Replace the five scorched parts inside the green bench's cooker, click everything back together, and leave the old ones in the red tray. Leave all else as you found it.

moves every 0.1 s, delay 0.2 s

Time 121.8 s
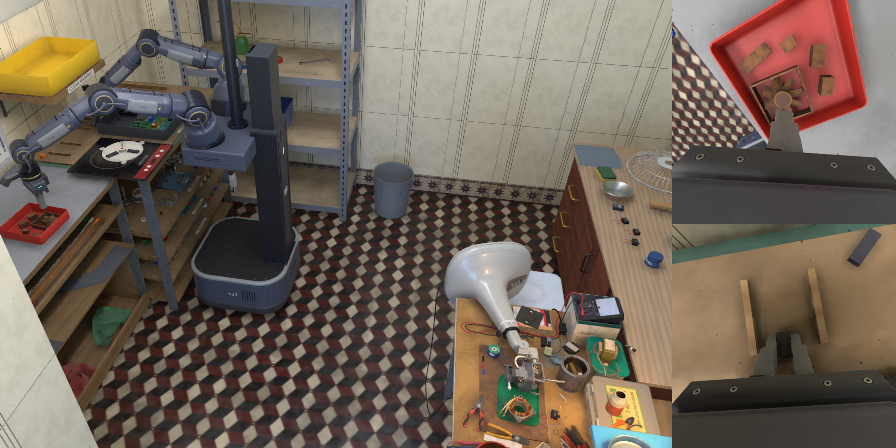C539 R215832850452586513526500596016e304730837 L233818666500600500429500571000e294730707

R517462494505496503500
R525454492507495504500
R530450493509494505500
R532451500509494505500
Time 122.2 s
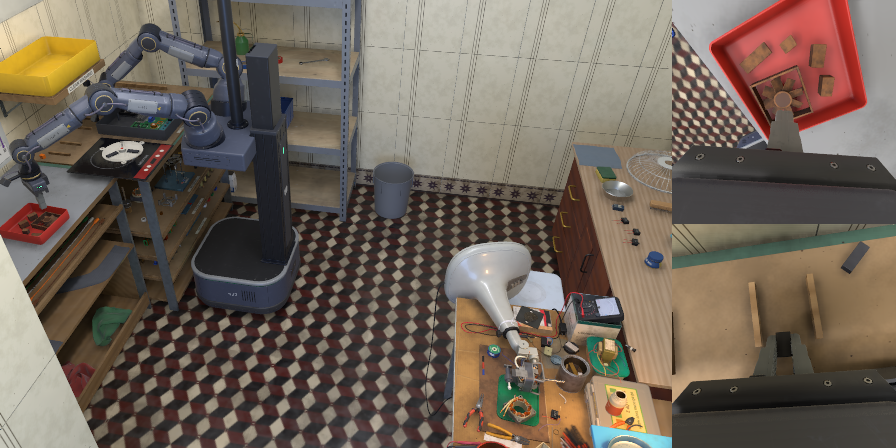C539 R220821848448584515522496597016e311717832 L233818666500600500429500571000e294730706

R531461518506495503500
R528473537
R523487552
R519496556498501499500
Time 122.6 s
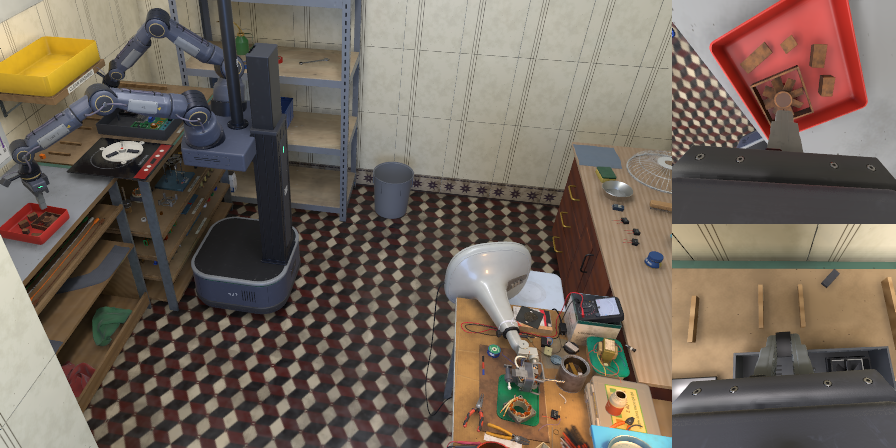C539 R233803854442579519515488598016e323701832 L233818666500600500429500571000e294731707

R517501558498502498500
R516501557497502498500
R516501557497502498500
R515501558497501498500
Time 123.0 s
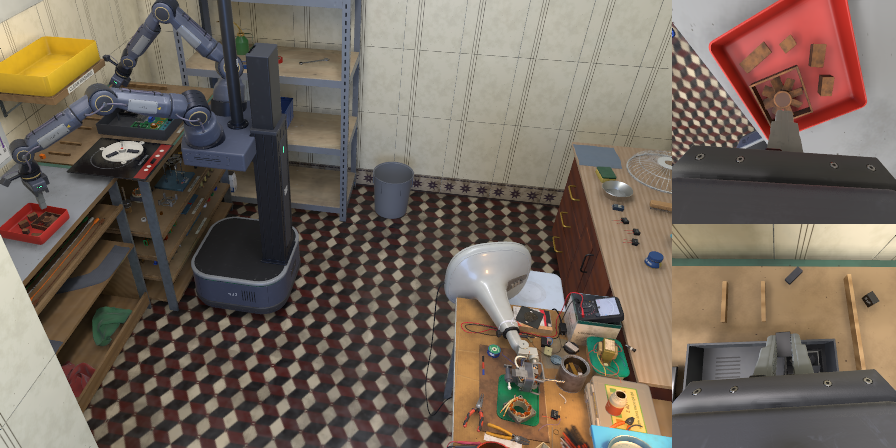C539 R240802874444581518517489598016e326697853 L233818667500600500429500571000e294731707

R515501558497501498500
R516501558497502498500
R516501557497502499500
R515504557497502499500
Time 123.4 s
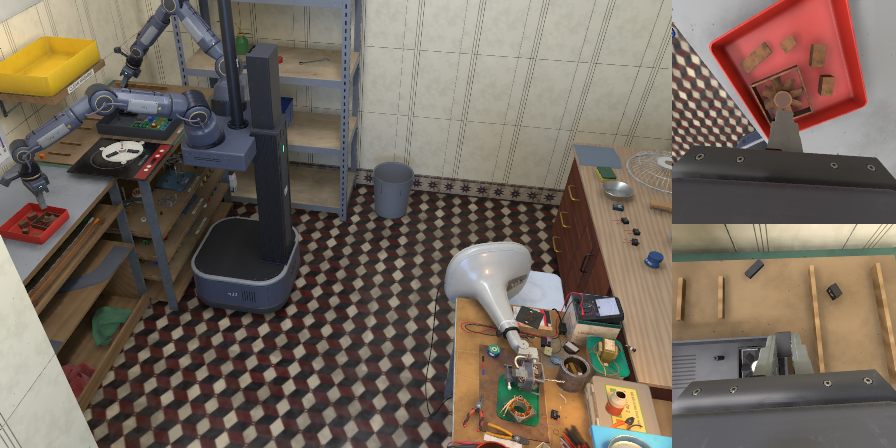C539 R247803900447583516519493598016e332699876 L233818667500600500429500571000e294731706

R513512557497502498500
R508522551497503498500
R501536540497503499500
R494547528498503499500
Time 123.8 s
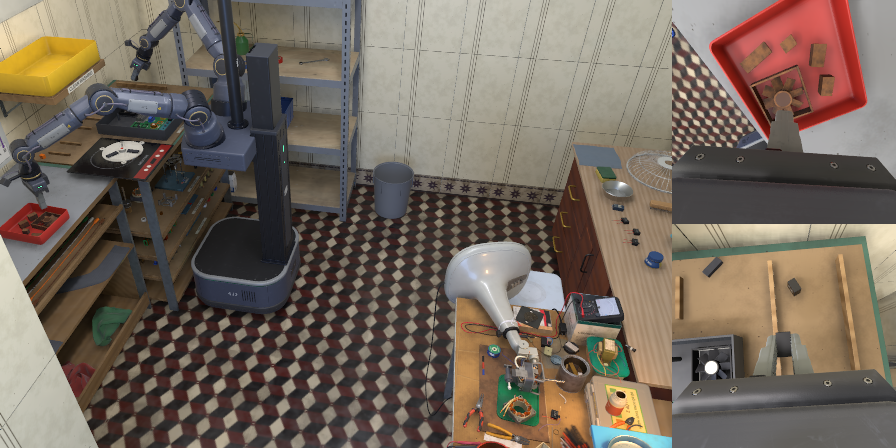C539 R251807922450585514521497598016e337707894 L233818667500600500429500571000e294731706

R491548516498503500500
R491544510499503500500
R494533505
R498521501500501500500
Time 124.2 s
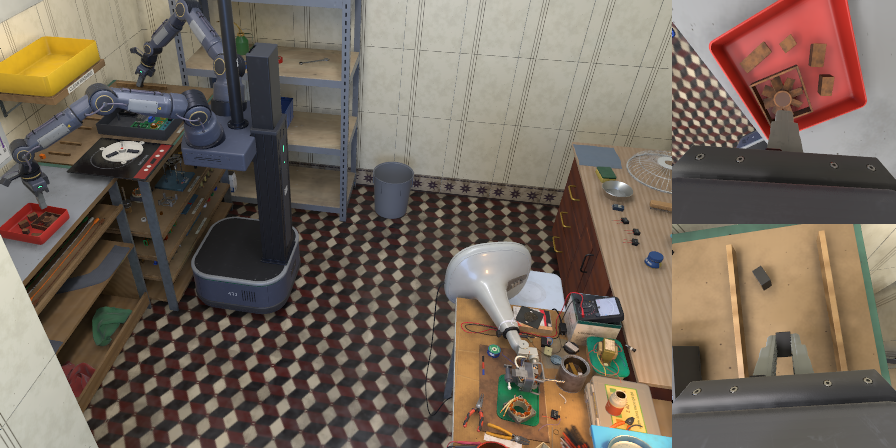C539 R249824931451586513525500597016e331723902 L233818667500600500429500571000e294731706

R500510500
hold
hold
hold
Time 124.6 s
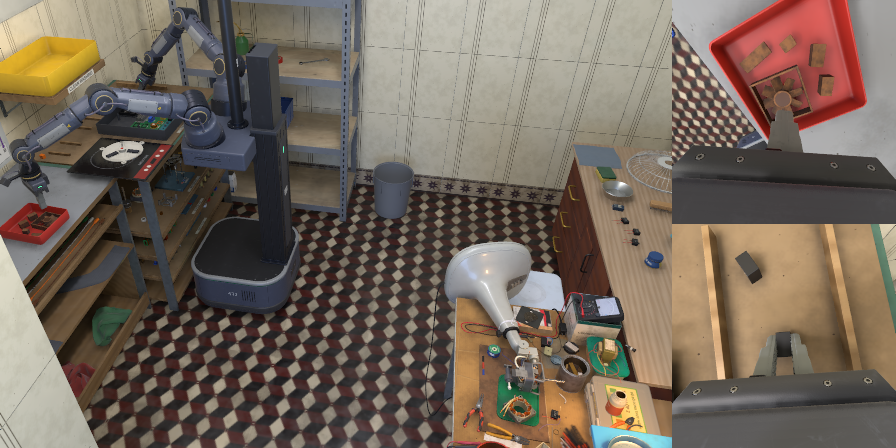C539 R247832931451586513526500596016e329727902 L233818667500600500429500571000e294731706

R501501500500500500515
hold
hold
hold
hold
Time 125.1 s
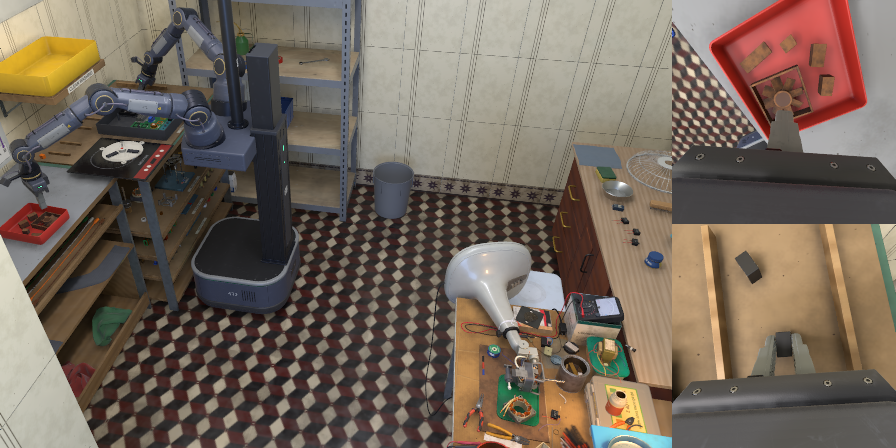C539 R247833931451586513526500596031e328727902 L233818667500600500429500571000e294731706

hold
R501494500
R501485500
R502482500499500496500
R502487499497500488500
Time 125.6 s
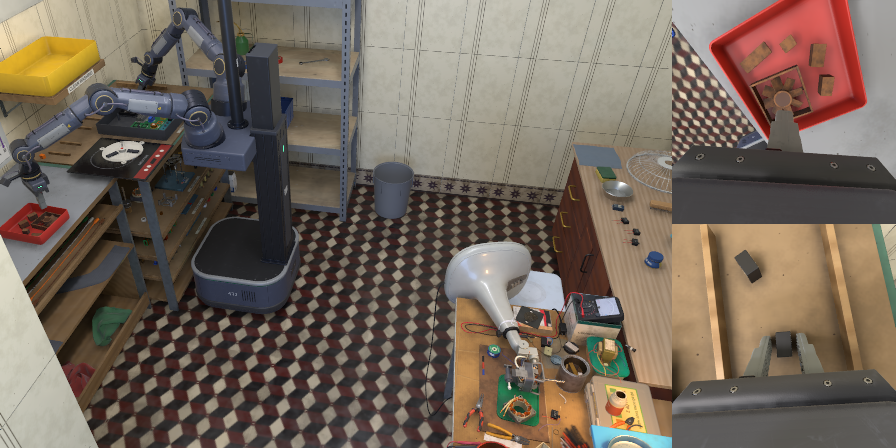C539 R247831931451586513526500596031e329726902 L233818667500600500429500571000e294731706

R502492499494500480500
R503495499493500475500
R505496499494500476500
R504497498496500482500
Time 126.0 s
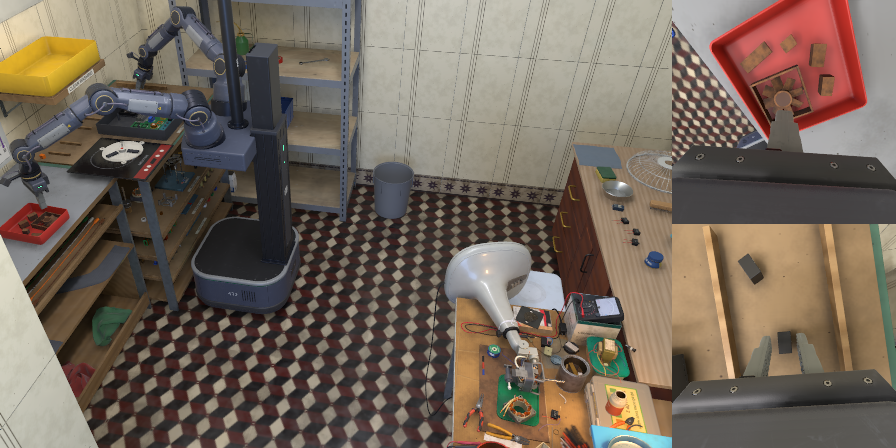C539 R248826931469595508526500596031e323728897 L233818667500600500429500571000e294731706

R504498499497500489500
R503499500498500495500
hold
hold
